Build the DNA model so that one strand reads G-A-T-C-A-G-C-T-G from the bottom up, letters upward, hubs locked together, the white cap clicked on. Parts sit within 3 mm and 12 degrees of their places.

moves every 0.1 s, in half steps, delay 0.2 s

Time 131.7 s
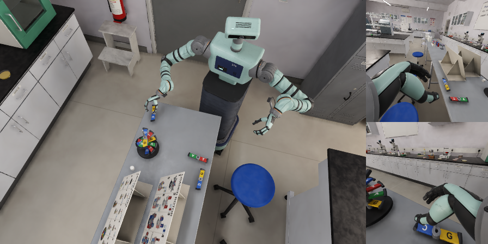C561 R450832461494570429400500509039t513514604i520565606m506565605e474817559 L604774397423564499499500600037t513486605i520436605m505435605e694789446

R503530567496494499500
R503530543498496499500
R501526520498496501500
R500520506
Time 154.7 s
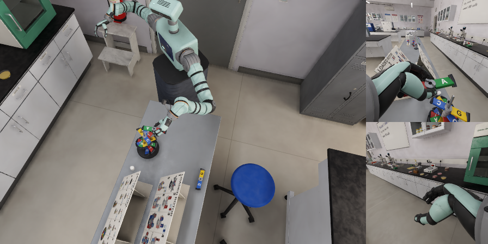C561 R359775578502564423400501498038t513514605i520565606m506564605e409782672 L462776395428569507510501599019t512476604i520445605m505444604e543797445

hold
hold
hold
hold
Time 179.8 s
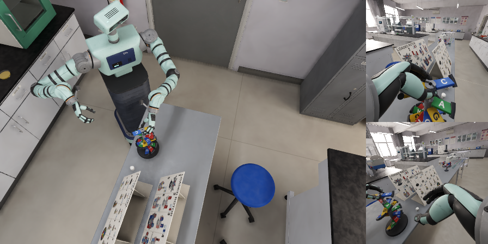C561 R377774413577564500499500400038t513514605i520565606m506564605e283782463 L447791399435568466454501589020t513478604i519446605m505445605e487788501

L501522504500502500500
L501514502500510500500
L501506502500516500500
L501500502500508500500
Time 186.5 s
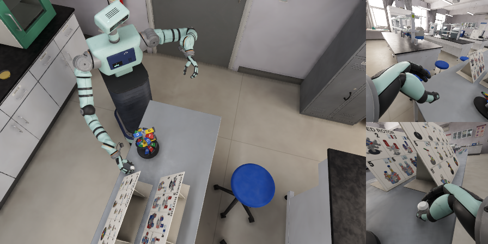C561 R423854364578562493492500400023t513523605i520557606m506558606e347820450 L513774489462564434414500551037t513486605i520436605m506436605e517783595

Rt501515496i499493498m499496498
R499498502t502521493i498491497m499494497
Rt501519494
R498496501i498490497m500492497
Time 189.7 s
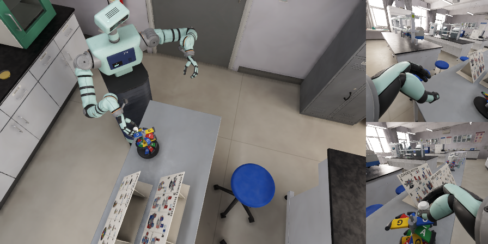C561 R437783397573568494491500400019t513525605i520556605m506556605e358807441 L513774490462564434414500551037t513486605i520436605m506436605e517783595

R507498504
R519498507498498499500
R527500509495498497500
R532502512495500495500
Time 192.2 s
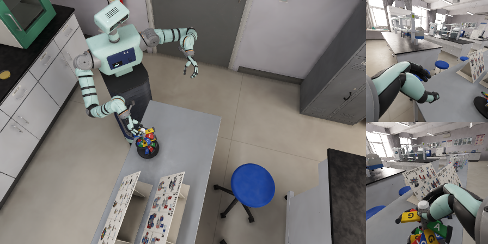C561 R446791400575565492492496400018t514526604i520557606m505556605e360812445 L513774490462564434414500551037t513486605i520436605m506436605e517783595

hold
Rt497514496
hold
R500504500
R500498500
R498494501
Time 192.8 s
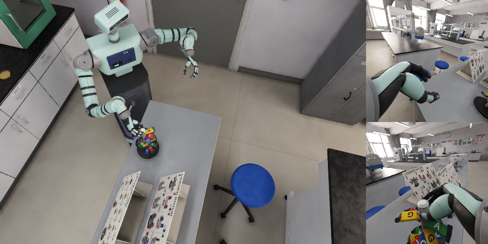C561 R445792400576565492492496400018t516526604i522557606m505557605e359813445 L513774490462564434414500551037t513486605i520436605m506436605e517783595

R499492502
R499492502
hold
hold
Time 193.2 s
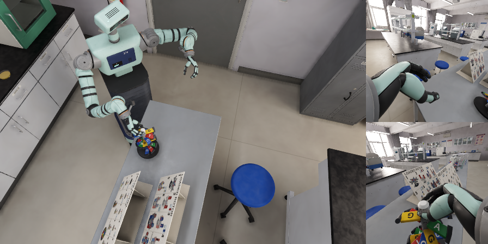C561 R446791400575566492492497400018t513525604i521556606m505556605e360812445 L513774489462564434414500551037t513486605i520436605m506436605e517783595

R497492503t499512496i499492498m500494498
Rt500504499i500497499m500498499
Rt500499500i500501500m500501500
Rt501499500
Rt501498500i500502500m500502500
Rt501498500i500502500m500502500
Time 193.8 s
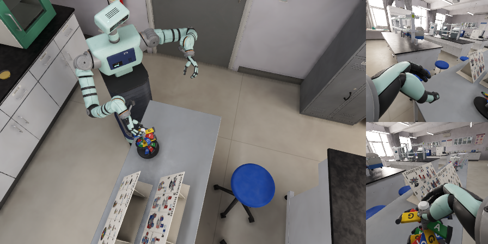C561 R446791400575565492492497400021t512524605i521557606m505557605e360812445 L513774489462564434414500551037t513486605i520436605m506436605e517783596

Rt500493500i500505500m500505500
R494494502t500491500i499507500m500508500
R486486502i499505500m501506500e492494492
R472476503t500496500m501502500
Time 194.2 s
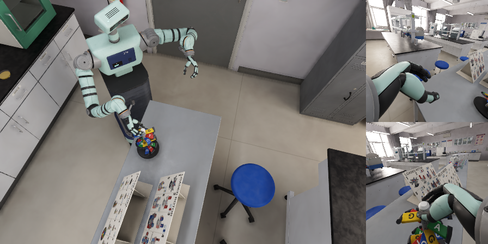C561 R446790400575565492492496400026t513521605i521560606m505560605e360812445 L513774490462564434414500551037t513486605i520436605m506436605e517783595

R458464505
R448452506
R442440507
R444434509
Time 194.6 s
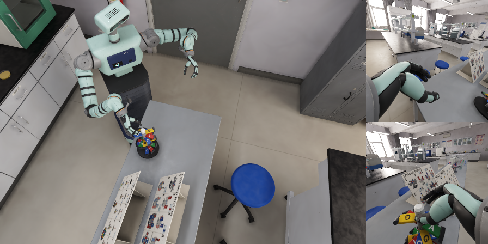C561 R441786400575565492492496400038t513514605i520565606m506565605e358811443 L513774489462564434414500551037t513486605i520436605m506436605e517783595

R452434507
R464438503
R474450503
R482466503
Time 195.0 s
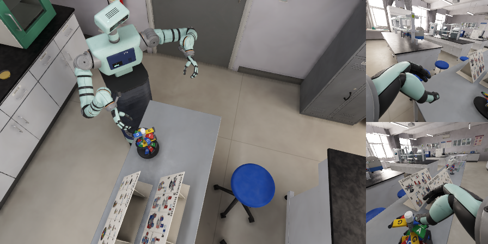C561 R429773402575565492492496400038t513514605i520565606m506565605e355806440 L512774490462564434414500551037t513486605i520436605m506436605e517783595

R490482501
hold
hold
hold
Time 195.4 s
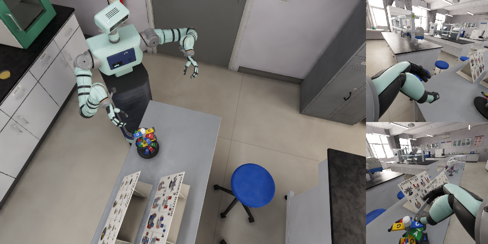C561 R426765402575565492492496400038t513514605i520565606m506565605e355801437 L513774490462564434414500551037t513486605i520436605m506436605e517783595

hold
hold
hold
hold
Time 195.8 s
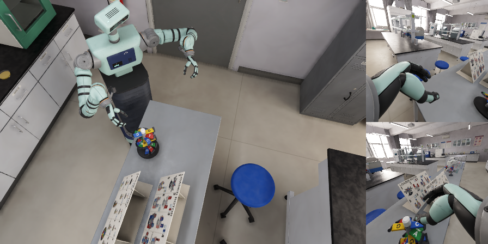C561 R426765402575565492492496400038t513514605i520565606m506565605e355801437 L513774489462564434414500551037t513486605i520436605m506436605e517783595

hold
hold
hold
hold
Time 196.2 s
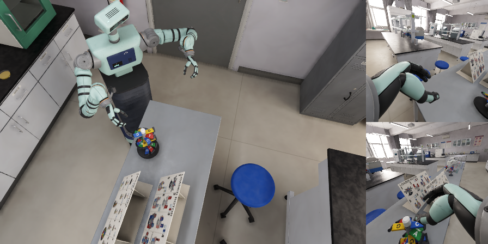C561 R426765402575565492492496400038t513514605i520565606m506565605e355801437 L513774490462564434414500551037t513486605i520436605m506436605e517783595

done
